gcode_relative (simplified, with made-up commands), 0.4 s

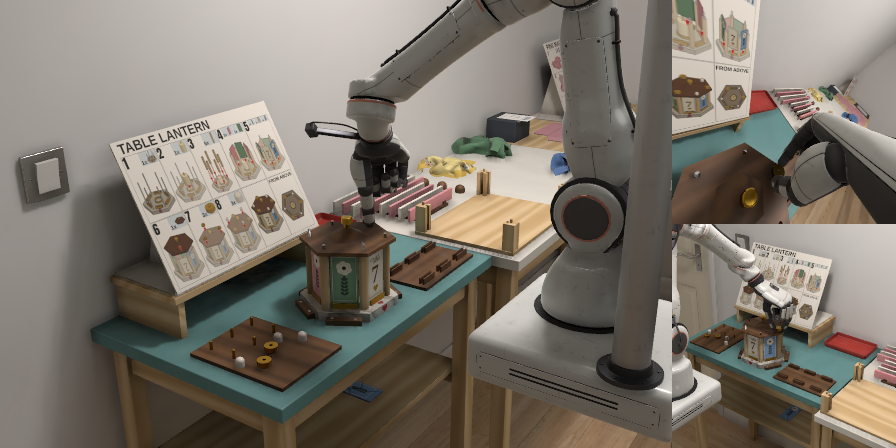R 544 -66 169, 0 0 -100, 50 -86 0, 6, tips 20 48 177, 23 87 178, 9 63 99, -14 58 89, -30 57 80. Base. Camera -338 1160 720, 58 -73 -35, -79 -61 -3

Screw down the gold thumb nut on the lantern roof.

G91 G1 X0.0 Y0.0 Z0.0 A0.0 B0.0 C0.0 S13.3
M100 (thumb) -7.9 -16.2 3.0
M100 (index) 2.1 15.2 2.7
